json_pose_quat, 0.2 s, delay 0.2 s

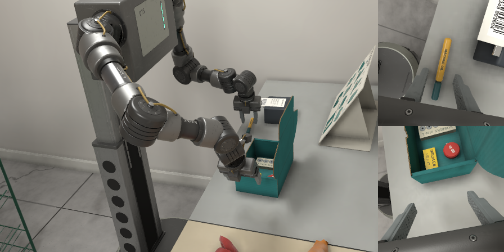R 492 -217 124, 1 50 -87, 100 -2 0, 90. L 362 292 40, -3 22 -97, 99 11 0, 44. Base. Camera 890 -1364 1031, -39 78 -49, 92 38 -12
{"right": {"position": [0.492, -0.217, 0.124], "rotation": [0.181, -0.688, -0.678, -0.185], "gripper": 0.090}, "left": {"position": [0.362, 0.292, 0.040], "rotation": [0.086, -0.663, -0.740, -0.075], "gripper": 0.044}, "base": [0.000, 0.000, 0.000]}

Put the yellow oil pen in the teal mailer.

{"left": {"position": [0.361, 0.296, 0.017], "rotation": [0.085, -0.665, -0.738, -0.073]}}
